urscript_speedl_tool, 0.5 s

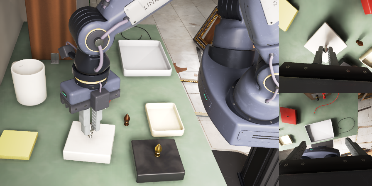R 0 205 962, 0 100 0, 0 0 100, 110. L -64 462 511, -1 100 0, 80 0 60, 15. Camera 1320, 5 58 81, 100 -9 0

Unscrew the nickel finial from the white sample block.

speedl(in_tool([0.000, 0.001, 0.000, 0.00, 0.00, 0.00]), a=5) # right
rq_move(0) # right
speedl(in_tool([0.000, -0.001, -0.003, 0.01, 0.00, -2.18]), a=5) # left
rq_move(195) # left
